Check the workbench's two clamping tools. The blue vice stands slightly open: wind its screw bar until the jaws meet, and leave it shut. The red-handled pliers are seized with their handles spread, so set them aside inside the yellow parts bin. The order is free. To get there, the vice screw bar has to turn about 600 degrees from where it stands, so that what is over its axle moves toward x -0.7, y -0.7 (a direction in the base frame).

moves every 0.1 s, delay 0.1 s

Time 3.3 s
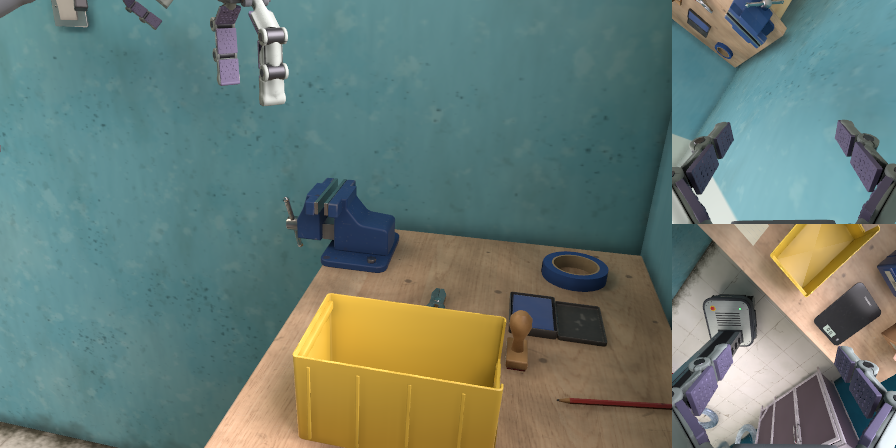C523 R478526412500600500549500413106e419504370 L420517569582557506461548579106e296460560

Re500501500 L522514474463497488500e529497517
L513528480461496498500e530501521
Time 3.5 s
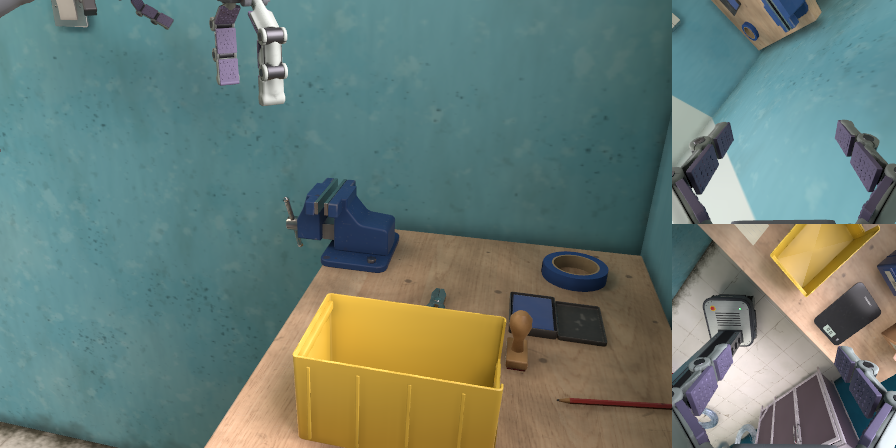C523 R478526411500600500549500413106e419505370 L425517564588547498467564570106e300459562

L507536483461495504500
L502539483462495508500
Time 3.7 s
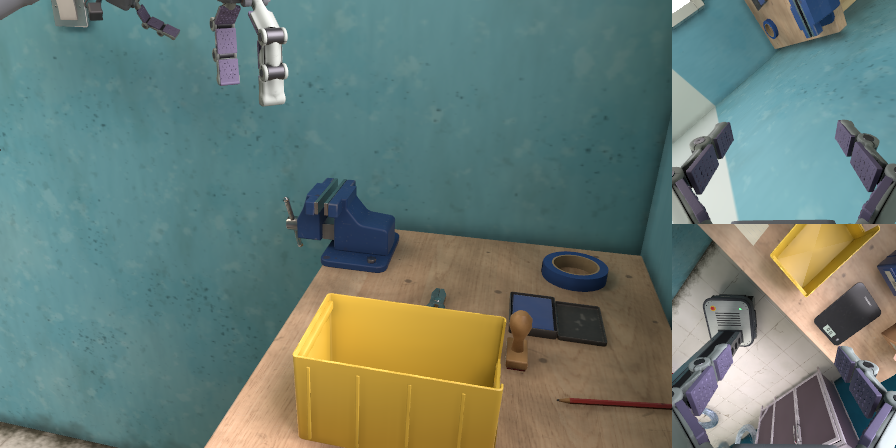C523 R479526412500600500549500413106e419504370 L427521561589545491467577554106e305458565

L498539483463495511500
L495538482465495512500
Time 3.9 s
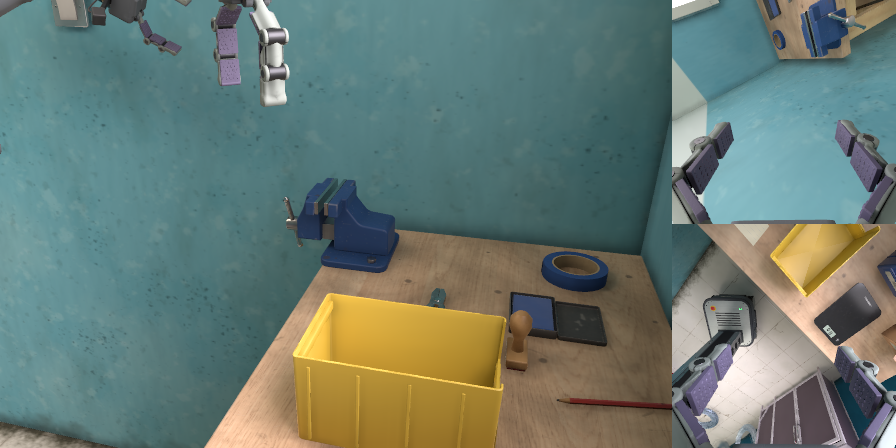C523 R479526412500600500550500413106e418504370 L428527558588546485462585536106e309459568

L493537481467496513500
L492535482470496514500
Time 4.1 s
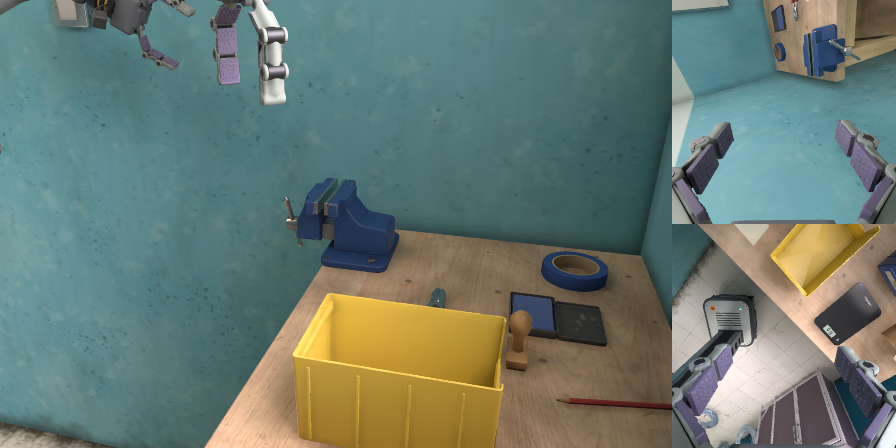C523 R478526412500600500549500413106e418504370 L428533556585548478456588519106e312461572

L491531483473497514500
L490528484476497513500
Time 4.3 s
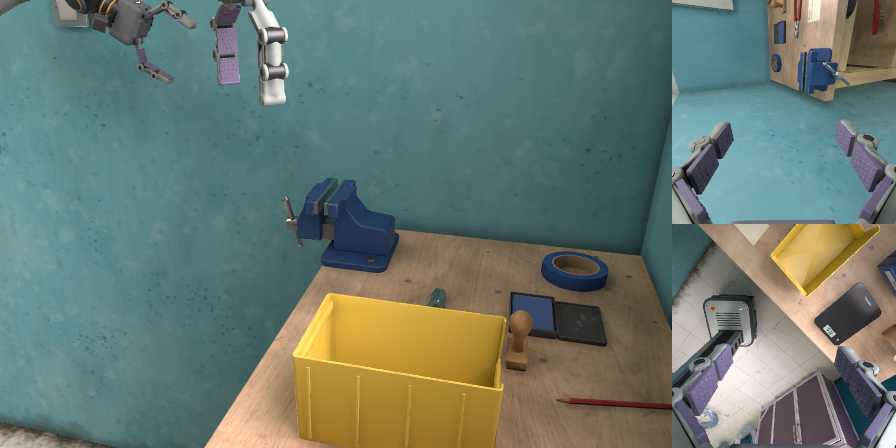C523 R479526412500600500549500413106e418504370 L427539553582549472449586504106e316462574

L490524486480498512500
L491520488483498510500
